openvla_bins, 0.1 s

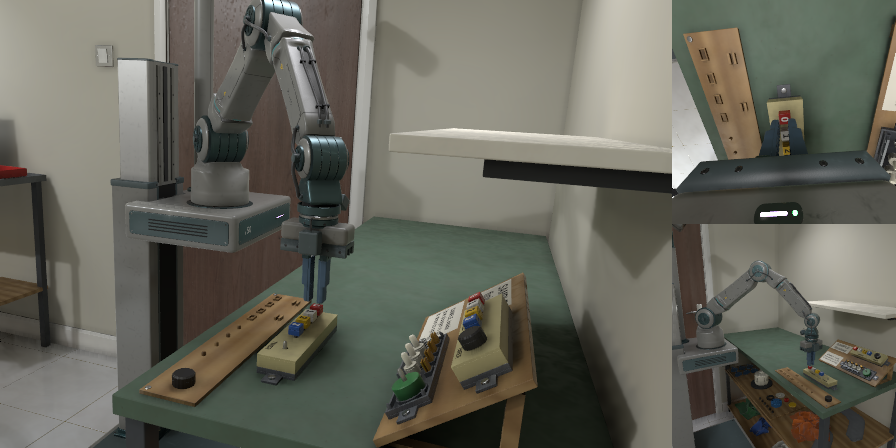R -35 116 876, -5 98 20, 95 11 -30, 12. Base. Camera 1164, 6 -98 -20

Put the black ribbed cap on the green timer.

117 128 114 128 134 129 89 128 128 128
